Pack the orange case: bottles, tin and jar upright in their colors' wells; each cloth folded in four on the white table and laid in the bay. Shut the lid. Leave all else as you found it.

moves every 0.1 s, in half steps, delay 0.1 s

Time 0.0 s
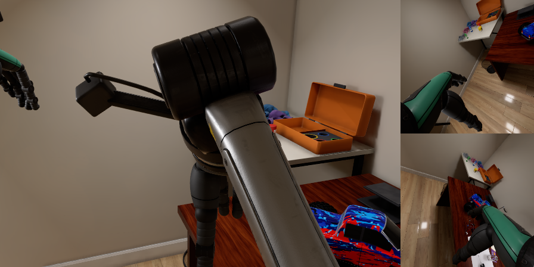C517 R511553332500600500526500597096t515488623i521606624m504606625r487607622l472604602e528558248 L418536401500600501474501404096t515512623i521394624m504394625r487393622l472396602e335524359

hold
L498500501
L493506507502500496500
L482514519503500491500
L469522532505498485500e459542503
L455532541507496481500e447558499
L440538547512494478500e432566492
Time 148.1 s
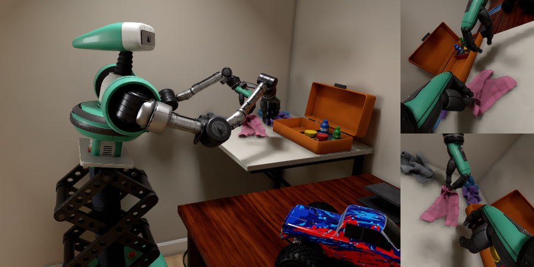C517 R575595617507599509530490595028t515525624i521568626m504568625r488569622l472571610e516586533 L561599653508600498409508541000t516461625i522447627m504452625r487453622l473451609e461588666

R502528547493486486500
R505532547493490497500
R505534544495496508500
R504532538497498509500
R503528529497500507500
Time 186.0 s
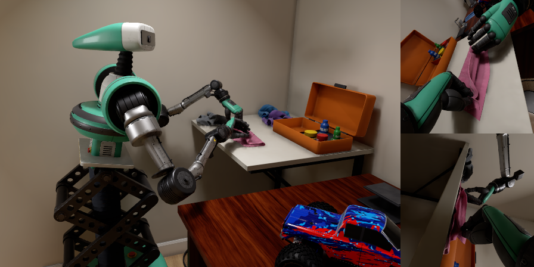C517 R552609604588530536472472592000t515542625i523551626m505546625r488546622l472549610e487616487 L543614640505600501419503558000t514458625i522447627m504453624r487453622l473451609e450607662

Rt501511495i498493497m500501499r499504500l499503500
R496500498t501498499i499504500m499511501r499510500l498510501
R496500498498500501500t500486500i499514501m499516501r499522502l499521501
R495500496t501483500i499516500m500516501r500515500l500517500
R493498497t500485500i499515499m500513500r501508499l501509499
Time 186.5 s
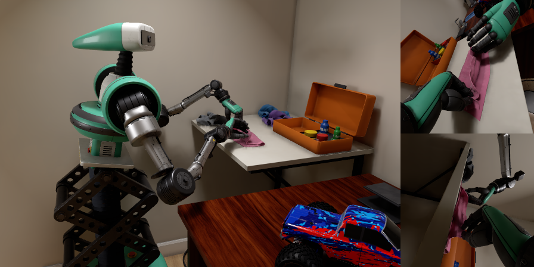C517 R551609603589530535473473592014t515532624i522562627m504561625r487564623l471567610e486616487 L543614640505600501419503558000t514458625i522447627m504453624r487453622l473451609e450607662

R493498497t500493500i499506499m500508500r501505499l501504499
R494498499r500504500
hold
R497498499
hold
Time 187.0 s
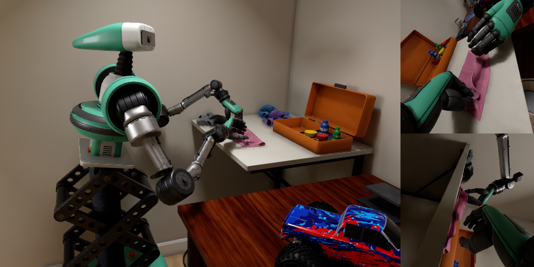C517 R550609603589530535473473592028t515525624i521568625m504568625r487569622l472570609e485617486 L543614640505600501419503558000t514458625i522447627m504453624r487453622l473451609e450607662

hold
hold
R500496500501500504500t500495500i500505500m500505500r500505500l501506500
R500494500501502509500t500489500i500511500m500511500r500511500l501511500
R500490500500504512500t500485500i500516500m500516500r501512500l501514500
R501488502501504516500t500482500i500517500m500517500r500514500l500516498
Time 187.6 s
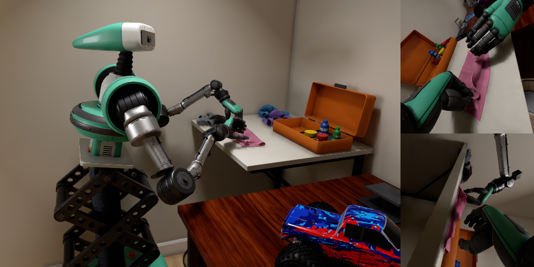C517 R550608603588534534475472593042t515518624i521576626m504576625r487576622l473579610e486616486 L543614640505600501419503558000t514458625i522447627m504453624r487453622l473451609e450607662

R503484501503504522500t500482500i500518500m500517500r500517500l499516497
R504480502501506528500t500484500i500515500m500515500r500517499l499513496
R502482503501508531500r500512499l500508497
R502484503502506532500
R502486503504506531500
